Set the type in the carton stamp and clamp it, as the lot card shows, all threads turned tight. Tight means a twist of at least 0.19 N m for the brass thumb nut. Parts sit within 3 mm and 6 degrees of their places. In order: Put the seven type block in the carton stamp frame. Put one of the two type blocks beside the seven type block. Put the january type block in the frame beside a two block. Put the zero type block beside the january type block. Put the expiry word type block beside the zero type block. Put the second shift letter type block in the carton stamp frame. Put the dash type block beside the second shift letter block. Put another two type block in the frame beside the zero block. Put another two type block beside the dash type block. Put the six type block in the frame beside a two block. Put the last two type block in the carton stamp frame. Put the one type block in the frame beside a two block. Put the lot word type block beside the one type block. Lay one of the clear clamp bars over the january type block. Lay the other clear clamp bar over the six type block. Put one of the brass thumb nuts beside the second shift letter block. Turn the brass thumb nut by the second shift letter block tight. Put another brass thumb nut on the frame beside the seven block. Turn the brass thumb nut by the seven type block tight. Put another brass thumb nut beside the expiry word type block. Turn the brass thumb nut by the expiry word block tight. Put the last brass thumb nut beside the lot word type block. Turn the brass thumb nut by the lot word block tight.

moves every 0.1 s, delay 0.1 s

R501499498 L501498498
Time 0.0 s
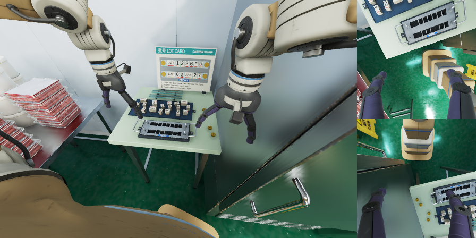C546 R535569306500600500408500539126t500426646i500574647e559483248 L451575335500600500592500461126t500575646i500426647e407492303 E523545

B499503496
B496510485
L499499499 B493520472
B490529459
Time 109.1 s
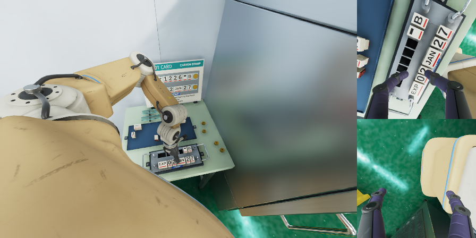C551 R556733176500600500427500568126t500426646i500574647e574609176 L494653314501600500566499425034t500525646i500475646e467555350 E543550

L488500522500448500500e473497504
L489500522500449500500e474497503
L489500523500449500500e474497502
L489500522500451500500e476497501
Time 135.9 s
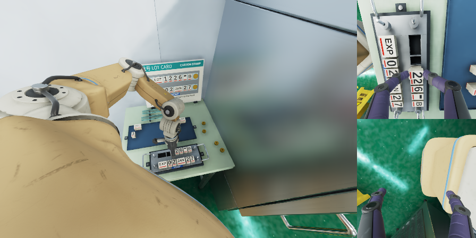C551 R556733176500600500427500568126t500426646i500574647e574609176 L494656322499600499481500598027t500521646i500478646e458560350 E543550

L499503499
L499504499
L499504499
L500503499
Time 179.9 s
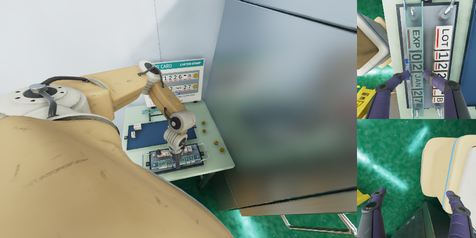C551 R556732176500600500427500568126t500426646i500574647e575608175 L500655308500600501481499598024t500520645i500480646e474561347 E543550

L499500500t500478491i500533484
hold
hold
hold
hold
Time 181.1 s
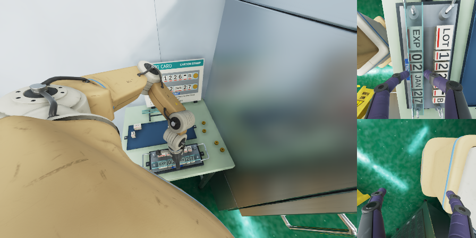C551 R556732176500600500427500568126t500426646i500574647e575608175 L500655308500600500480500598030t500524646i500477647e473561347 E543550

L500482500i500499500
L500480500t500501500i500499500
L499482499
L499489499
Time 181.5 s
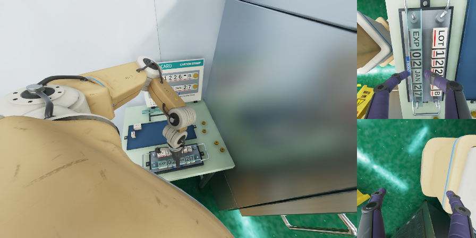C551 R556732176500600500427500568126t500426646i500574647e575608175 L500648308501600500480500598032t500525646i500476647e474556348 E543550

hold
hold
hold
B502500495
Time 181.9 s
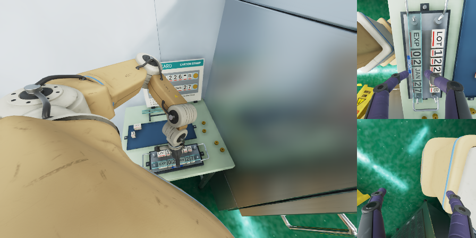C551 R555732176500600500427500568126t500426646i500574647e575608175 L500647308500600500481500598033t500525646i500476647e474555348 E543550

B507499481
B513498463
B516497452
B517497449
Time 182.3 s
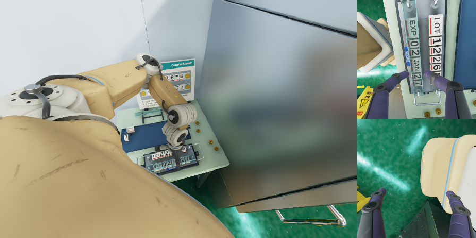C551 R556732176500600500427500568126t500426646i500574647e576608177 L500647308501600500481500598033t500525646i500476647e472555348 E543550

B515497456
L498499498500500500500 B510498472
hold
hold
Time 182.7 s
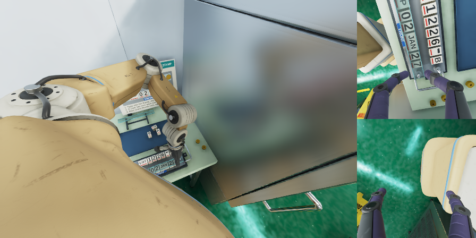C551 R555732176500600500427500568126t500426646i500574647e574608175 L499647308500600500480500598033t500525646i500476647e473555348 E543550

hold
hold
L501499501
hold
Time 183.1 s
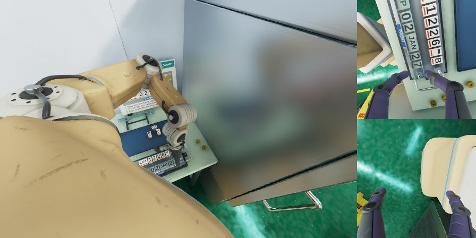C551 R556732176500600500427500568126t500426646i500574647e575608175 L500647308500600500481500598033t500525646i500476647e474555348 E543550

hold
hold
L488500512501499500500t500501500i500499500
L476502525502498500500
L468503534502498500500i500499500
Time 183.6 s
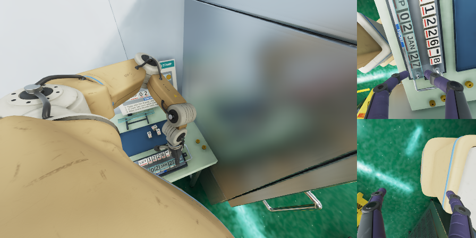C551 R555732176500600500427500568126t500426646i500574647e575608176 L498647311500600501480499598033t500525646i500476647e471555349 E543550

L464503539502498501500
L463503541503497501500
L464504540503497501500
L464504540503497501500
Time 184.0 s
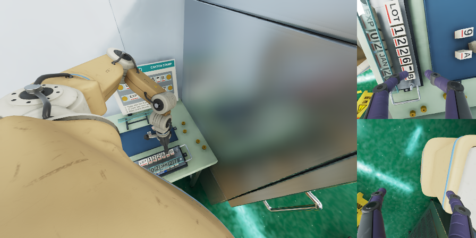C551 R556732176500600500427500568126t500426646i500574647e575608175 L481649329499600504476495597035t500526646i500475647e441551351 E543550

L464503540503497501500e457490491
L463503540503498500500e460490488
L464503540503498500500e465491488
L465503539503497501500
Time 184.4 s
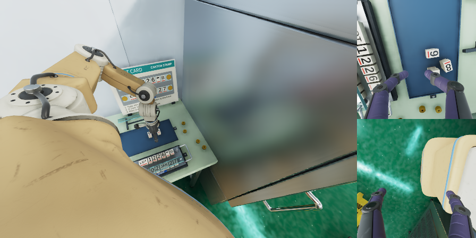C551 R556732176500600500427500568126t500426646i500574647e575608175 L467651345498600507472492596035t500526646i500475647e427548348 E543550

L465503539503497501500
L464503539503497501500
L463502540504497501500
L464502540504497500500
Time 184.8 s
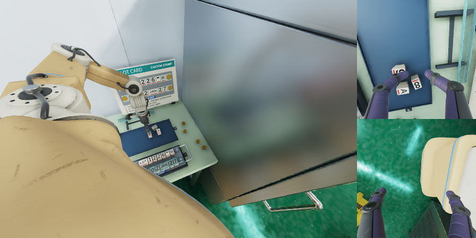C551 R556732176500600500427500568126t500426646i500574647e576608175 L452653363496599510468489594035t500526646i500475647e417546343 E543550

L465503539503498500500
L465503538503498501500
L467502537504497501500
L474502529503498501500
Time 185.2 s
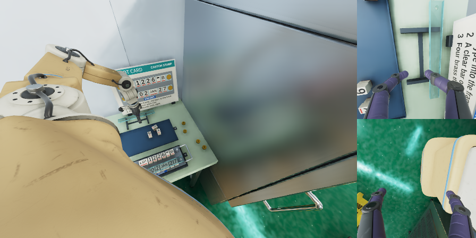C551 R556732176500600500427500568126t500426646i500574647e576608175 L434655384495599515464485592035t500526646i500475647e415547342 E543550

L482503519502499501500
L491502509
hold
L500499498
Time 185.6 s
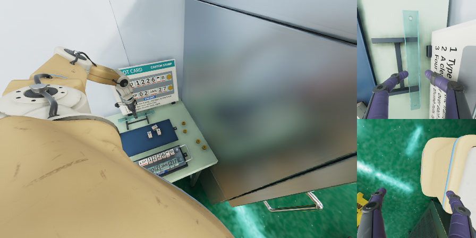C551 R556732176500600500427500568126t500426646i500574647e576608175 L427657391494598516463483591035t500526646i500475647e417549343 E543550

hold
hold
hold
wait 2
L502498498
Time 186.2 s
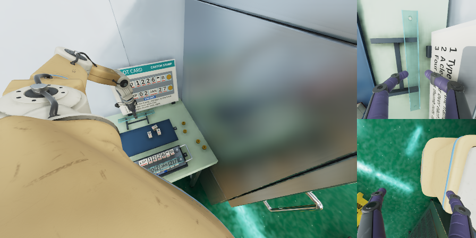C551 R556732176500600500427500568126t500426646i500574647e576608175 L427657391494598517463482591035t500526646i500475647e417549343 E543550

hold
hold
hold
L502501498496500498500
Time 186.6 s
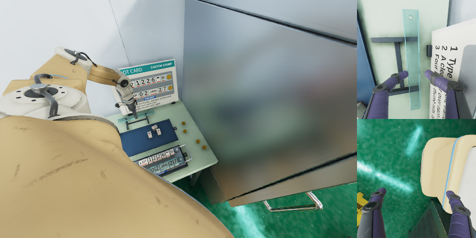C551 R556732176500600500427500568126t500426646i500574647e576608175 L427657391494598517463482591035t500526646i500475647e417549343 E543550

L503505497493500497500
L502508497495500498500
L501507498t500496500i500505500
L500504498
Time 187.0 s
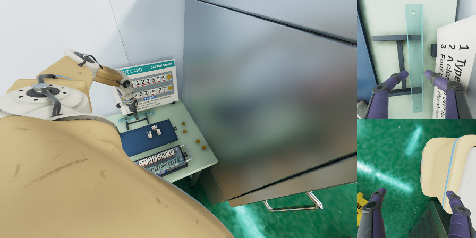C551 R556732176500600500427500568126t500426646i500574647e576608175 L428660390497599510463490592035t500526646i500475647e421551344 E543550

L500501499t500496500i500505500
Lt500501500i500501500
Lt500492497i500514495
L501498497t500482493i500528488
L501498496t500475489i500536481
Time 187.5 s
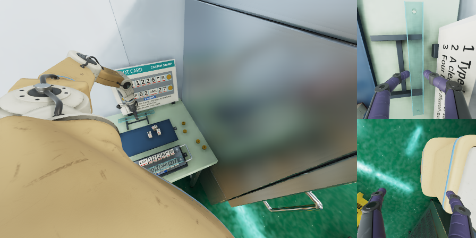C551 R556732176500600500427500568126t500426646i500574647e576608175 L428661390497599510463490592027t500523645i500479647e422552345 E543550

L501498496i500533482
L502499495t500474489i500533483
L501501495t500479492
L501501495t500483494i500521491
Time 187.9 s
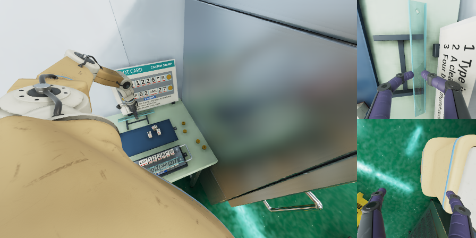C551 R556732176500600500427500568126t500426646i500574647e576608175 L429661390497599511463489592014t500518644i500488643e421551345 E543550

Lt500493498i500506498
Lt500500499i500497501
Lt500502499i500495500
Lt500503499i500495500
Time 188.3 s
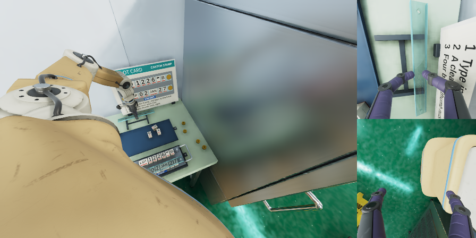C551 R556732176500600500427500568126t500426646i500574647e576608175 L429661389496599511463489592016t500520645i500488644e420551344 E543550

hold
hold
Lt500502501
L500500498498500500500
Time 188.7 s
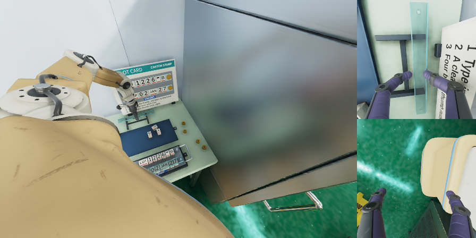C551 R556732176500600500427500568126t500426646i500574647e576608175 L429661389497599510463489592022t500522643i500483644e420551344 E543550

L499500499494500498500
L499500500491500496500t500502502
L500501499493500497500
L500502498t500504503i500498502
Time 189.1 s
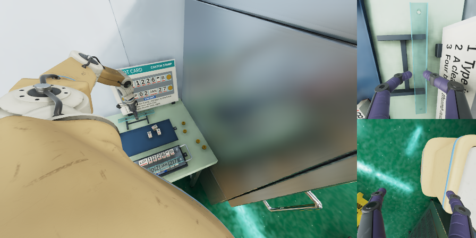C551 R556732176500600500427500568126t500426646i500574647e576608176 L429661389500600503462497593022t500522643i500483644e424553346 E543550

Lt500496500i500509498
Lt500487496i500522491
Lt500480492i500530484
Li500524487
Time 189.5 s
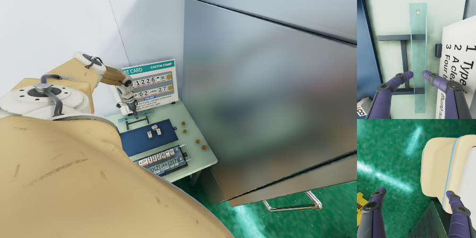C551 R556732176500600500427500568126t500426646i500574647e576608176 L429660390500600502462498593015t500520643i500489643e425553346 E543550

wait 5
L500496497
L500483497
L501472497e489479499
L503468493e486479498
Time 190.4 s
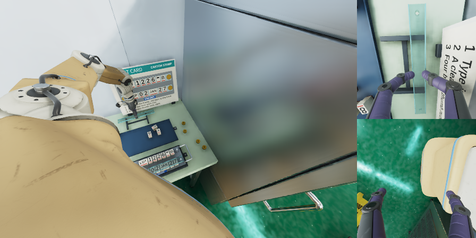C551 R556732176500600500427500568126t500426646i500574647e576608175 L429658389500600501462499593014t500519643i500489643e423551345 E543550

L508474485
L513485476
L518492468
L522496461
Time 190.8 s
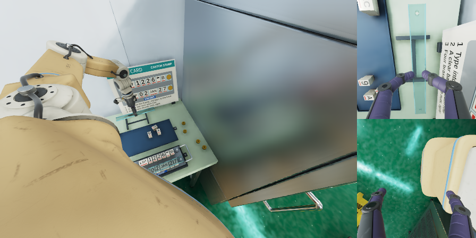C551 R556732176500600500427500568126t500426646i500574647e576608175 L433648381500600501462499593014t500519643i500489643e413544341 E543550

L525498457
L526499454
L526499454
L526499454
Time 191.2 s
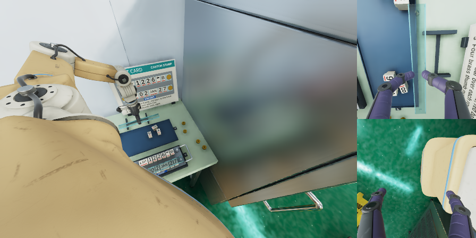C551 R556732176500600500427500568126t500426646i500574647e576608175 L443648366500600501462499593014t500519643i500488643e410543339 E543550

L526498455
L526498456
L525499455
L526499454e525504515
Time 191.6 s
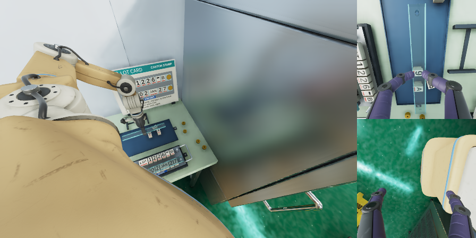C551 R556732176500600500427500568126t500426646i500574647e576608175 L454648346500600501462499593014t500519643i500488643e412544340 E543550

L525499455
L525498456
L524498457
L522498463
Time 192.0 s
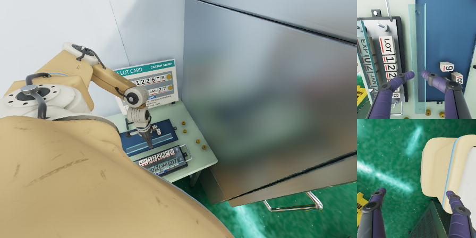C551 R556731176500600500427500568126t500426646i500574647e576608175 L467647324500600501462499593014t500519643i500488643e431549349 E543550

L516500472
L510503480
L505503487
L502501495
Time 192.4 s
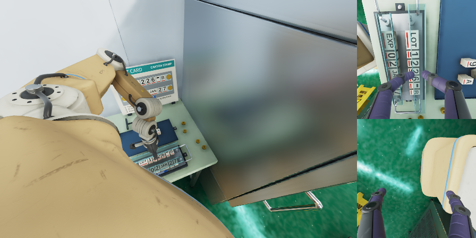C551 R556732176500600500427500568126t500426646i500574647e576608175 L473649314500600501462499593014t500519643i500488643e444554351 E543550

L500500499
hold
L499499499
hold
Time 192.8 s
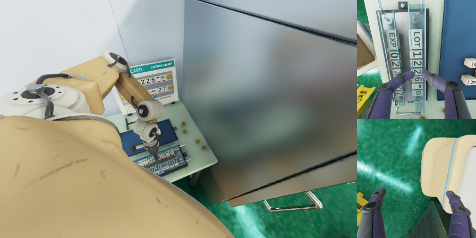C551 R556732176500600500427500568126t500426646i500574647e576608175 L473649313500600501462500593014t500519643i500488643e444554351 E543550

hold
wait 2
L499499500
hold
hold
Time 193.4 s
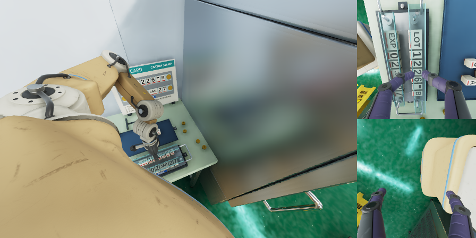C551 R556732176500600500427500568126t500426646i500574647e576608175 L473649313500600501462500593014t500519643i500488643e444554351 E543550

hold
L500498498
L501497496501501501500
L502497495502501501500
L502498496501500500500
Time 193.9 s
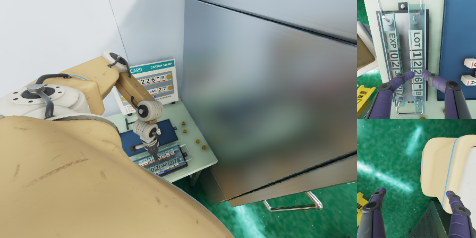C551 R556732176500600500427500568126t500426646i500574647e576608175 L473649313500600501463499593014t500519643i500488643e448555351 E543550

L501499498499500499500
L500501499
L499503500
L499504500
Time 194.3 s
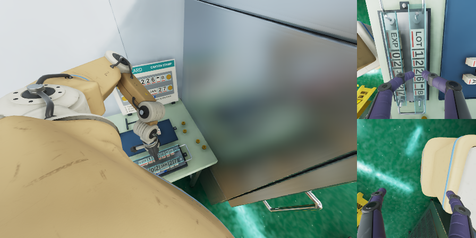C551 R556732176500600500427500568126t500426646i500574647e576608175 L474649312500600501463499593014t500519643i500488643e446555351 E543550

L500504499
L500504499
L499504499
L499504499
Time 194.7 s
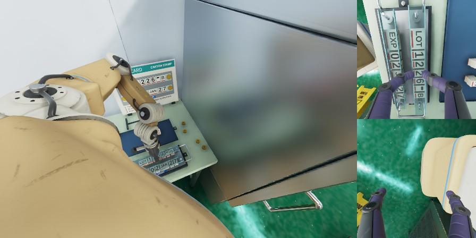C551 R556732176500600500427500568126t500426646i500574647e576608175 L474651312500600501463499593014t500519643i500488643e446556351 E543550

L499504499
L499504500
L500502500
L500499499
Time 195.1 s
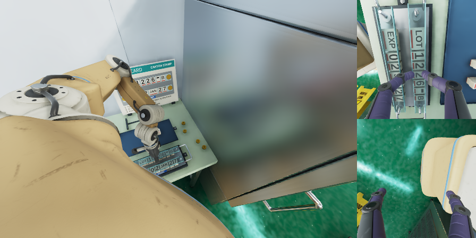C551 R556732176500600500427500568126t500426646i500574647e576608176 L474653312500600501463499593014t500519643i500488643e445558351 E543550

hold
hold
hold
hold
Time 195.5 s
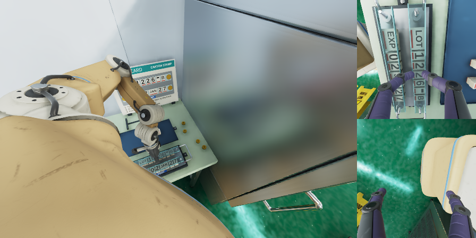C551 R556732176500600500427500568126t500426646i500574647e576608175 L474653312500600501463499593014t500519643i500488643e445558351 E543550

hold
hold
L501500498
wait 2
L500499499
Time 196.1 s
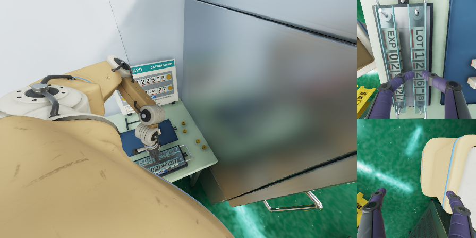C551 R556732176500600500427500568126t500426646i500574647e576608175 L474654312500600501463499593014t500519643i500488643e446558350 E543550

L499500499
L499501499
hold
hold
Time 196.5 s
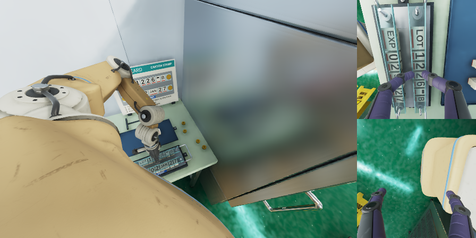C551 R556732176500600500427500568126t500426646i500574647e576608175 L474654312500600501463499593014t500519644i500488643e445558350 E543550

hold
Lt500484494i500523488
Lt500492497i500511495
Lt500502502i500494502
Lt500506502i500487503
Lt500507503i500485504
L499500500t500508502i500490502
Lt500508503
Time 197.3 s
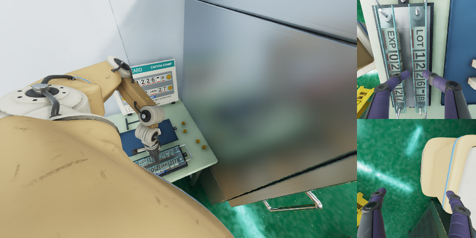C551 R556732176500600500427500568126t500426646i500574647e576608175 L474654312500600501463499593028t500521645i500477646e445558350 E543550

Lt500508502
Lt500508502
L499500501t500508502
L499498501t500505501
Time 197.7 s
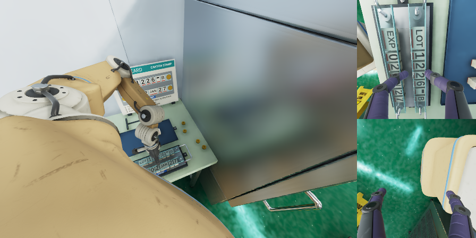C551 R556732176500600500427500568126t500426646i500574647e576608176 L474654312500600501463499593036t500528647i500475646e445558351 E543550

L499496500t500499500
L501492502500499500500t500496499i500503500
L504486507500498500500t500489497i500512497
L509487515500491500500t500495498i500504499
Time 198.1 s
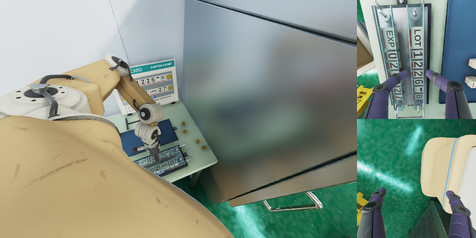C551 R556732176500600500427500568126t500426646i500574647e576608175 L475651314501600501462499592031t500525646i500478646e444555351 E543550

L515496526500479500500t500499500i500498500
L520503535500469500500i500494502
L523505541500465500500
L526505544500464500500
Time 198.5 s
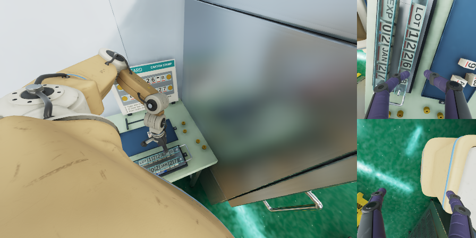C551 R556732176500600500427500568126t500426646i500574647e576608175 L481651326500600501432500574031t500524646i500477646e444553351 E543550

L526505544500464500500e514497502
L526504544501463499500e517500501
L526504544501463499500e518504500
L525505544501463500500e523507499
